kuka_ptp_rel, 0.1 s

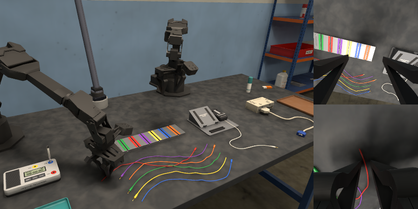R joints 29 36 77 7 65 -75, 495 -209 13, -2 11 -99, -98 -18 0, 16. L joints 44 22 68 3 90 46, 388 138 182, -4 -3 -100, -3 100 -3, 66. Camera 1057 -474 539, -70 57 -42, 62 78 3

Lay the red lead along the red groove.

R: PTP_REL {A1 0.01, A2 -0.12, A3 0.22, A4 0.05, A5 -0.07, A6 0.00}
R: GRIP(13.3)
